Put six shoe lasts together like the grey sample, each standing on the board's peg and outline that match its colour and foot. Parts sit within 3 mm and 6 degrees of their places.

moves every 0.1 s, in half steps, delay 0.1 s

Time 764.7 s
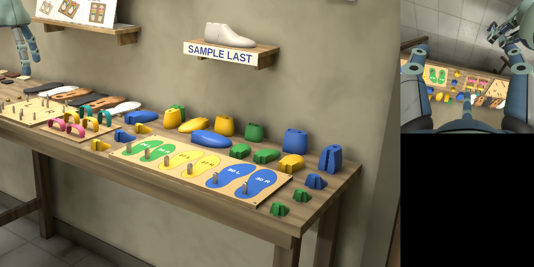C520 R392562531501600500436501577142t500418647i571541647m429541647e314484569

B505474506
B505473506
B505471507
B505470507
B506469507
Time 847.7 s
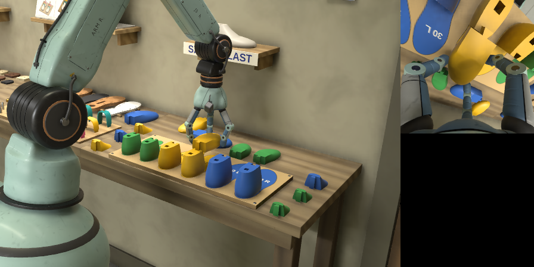C520 R510616558499600500417500556072t500455647i538521646m462522646e463496513

R500534500
R500536500
R500534500
R500532500
R500526500i498494499
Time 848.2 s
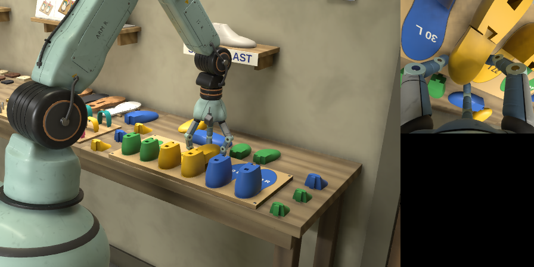C520 R510625558499600500417500556072t500455647i538521646m462522646e467500516

R498516499
R497508501
R499504502498498499500
hold
R500500500499500502500
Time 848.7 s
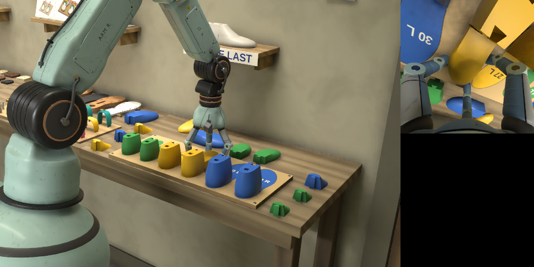C520 R509629558500600499417500556072t500454647i538520646m463521646e468502518

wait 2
R500502500t500508499i498496500m504494500
Rt500503500i499499500m501498500
Rt500499500i501501500m499501500
Rt500497500i503501500m497502500
Rt500496500i504502500m496502500
hold
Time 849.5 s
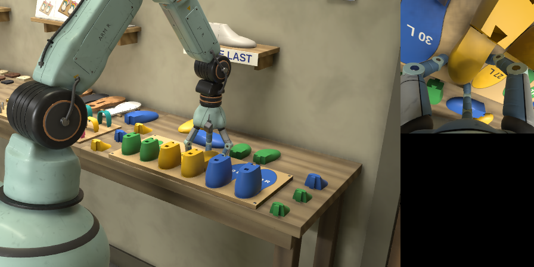C520 R509629558499600499417500556077t500451647i541522647m461522646e468502518

hold
Rm497502501
R500500500m496502501
R500492500
R500478500t500501500
R502460501i501501500
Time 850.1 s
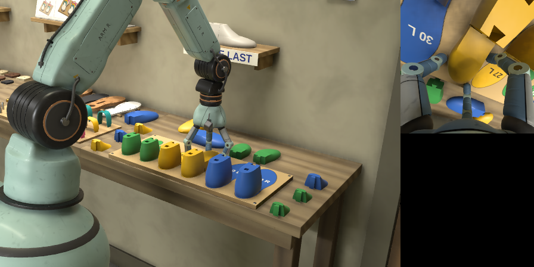C520 R509628558499600499417500556083t500449647i542523646m457524646e468502518

R506448501
R527450502501506498500i501502500
R551462508501510498500i498500500m501500500
R581482513501514498500t500504500i494497500m506497500
R601498518501516498500t500501500i499500500m501500500
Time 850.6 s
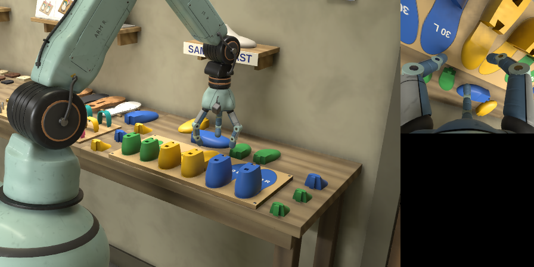C520 R520616560500600500421500561080t500451647i541523647m458524647e469501515

R609510524502510501500t500501500
R609518528500506504500
R601522537500506504500
R588522544501506503500
R561518539500504500500
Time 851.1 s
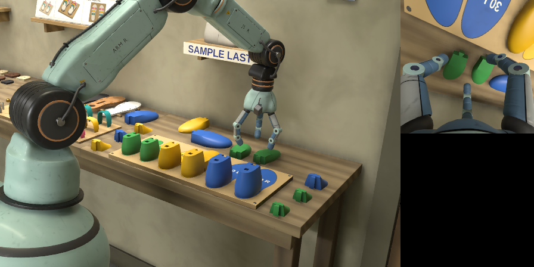C520 R546620567497600500426498567080t500452647i542524646m458524647e484516521

R536512529501504498500
R518504517
hold
hold
hold
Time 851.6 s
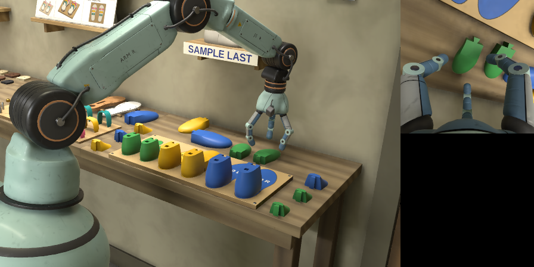C520 R553622572497600500427498569080t500452647i542524646m458524647e490527525

R499510502
R499520502
R499528502
R499532502501500498500
R500532500
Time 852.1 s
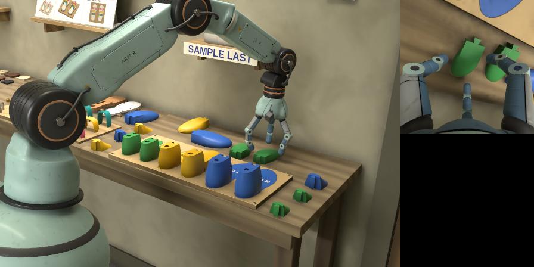C520 R553626573497600500427498568080t500452647i542524646m458524647e491529525

R500528500
R502522501
R500516500
hold
Rt500512500i490494500m510494500
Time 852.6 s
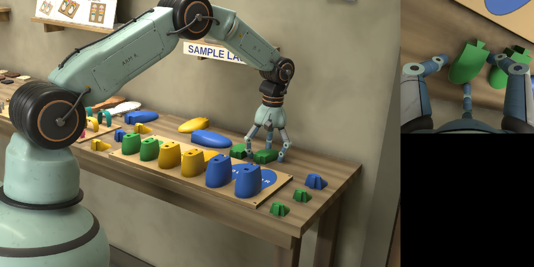C520 R553632573498600501427498568080t500452647i542524646m458524646e492531526

hold
Rt500512500i490494500m510494500
Rt500502500i498499500m502499500
Rt500504499i495497499m504497499
Rt500508498i492495498m508495498
Rt500509498
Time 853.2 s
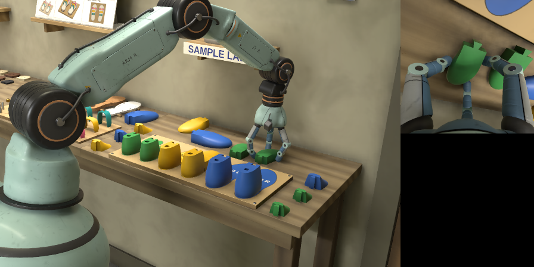C520 R553632573499600500427499568060t500459647i531518646m468518646e492531526

Rt500510498i492495498m508495498
hold
Ri493494498
hold
R499502502
R499494502
R497476501
R495456497t500510498m506494498
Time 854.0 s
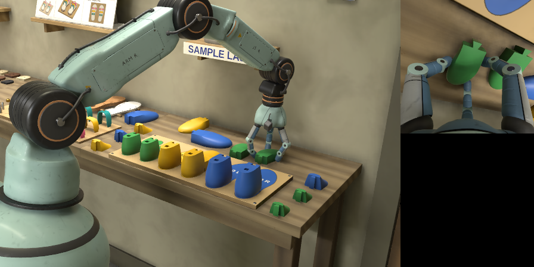C520 R553632573498600500427498568058t500460646i530518646m469519646e492531526

R482444491505502503500
R460440485508504507500i494493497m505493498
R435444484509506508500
R414452488510506506500
R401464499505504503500
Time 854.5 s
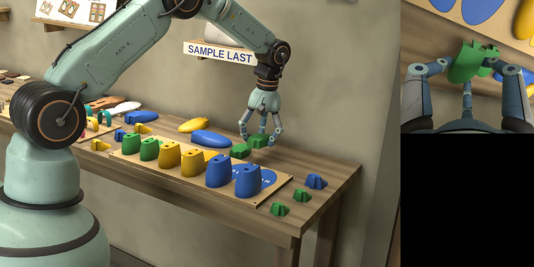C520 R544618570495600506429492570058t500460646i530518646m469518646e485517521

R393478511497502501500
R392490521494500499500i495492498
R389492526492500498500
R386492527492500498500
R386492527494500499500
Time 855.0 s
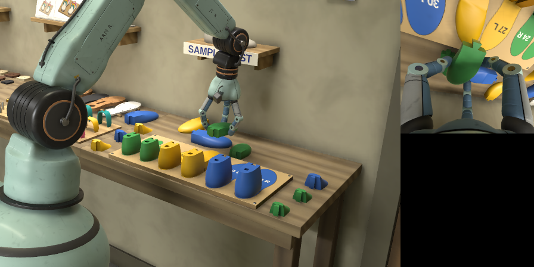C520 R515612574495600505431493572058t500460647i530518646m469518646e468502519

R390494525496500500500
R389496526497502498500
R390496525
R390496525497502501500
R401498522
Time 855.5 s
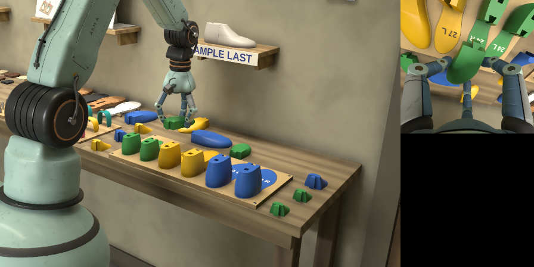C520 R481611581498600501432498573058t500460647i530518646m469518646e451495519

R416506520499502502500i496492499m504493499
R442510514
R473512507500500500500
R492510502
R498506499
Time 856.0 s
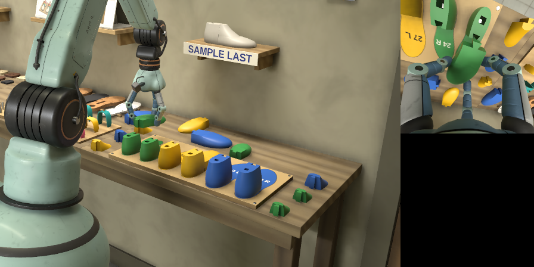C520 R465612585498600500432499574058t500460647i531517646m469518646e447495521

hold
hold
hold
R497500501502502501500
R495504501504504500500
R497508498503504499500
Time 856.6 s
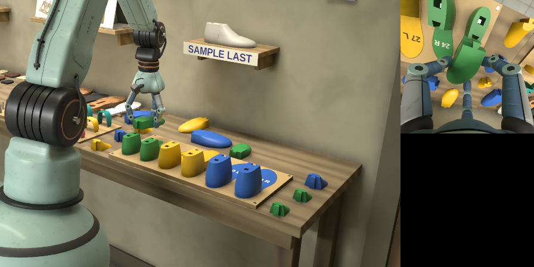C520 R465613585498600501433498574058t500460647i531517646m469518646e447495521

R503510495498502499500
R505508496
R502506497
R499506497
R500506500
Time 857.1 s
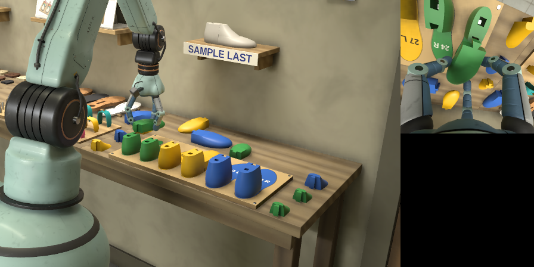C520 R465615584498600501434498575058t500460647i531517646m469518646e448496521

R501506503
R500506500
hold
hold
hold
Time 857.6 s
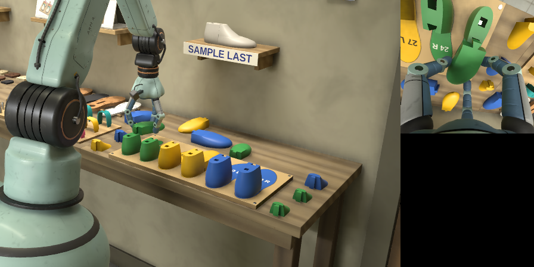C520 R465617584498600501434498575058t500460647i531517646m469518646e448496522

R500508500
R499516502
R499524502500498500500
R497530501500496500500
R497534501
